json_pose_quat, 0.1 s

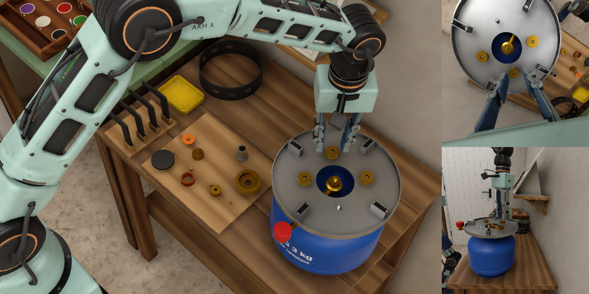R 591 -160 263, 0 0 -100, -72 69 0, 35. Camera -5 -518 1214, 38 43 -82, 73 -68 -2
{"arm": {"position": [0.591, -0.160, 0.263], "rotation": [0.002, -0.393, 0.920, 0.001], "gripper": 0.035}}

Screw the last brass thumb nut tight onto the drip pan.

{"arm": {"position": [0.575, -0.137, 0.283], "rotation": [-0.003, -0.516, 0.856, 0.001]}}
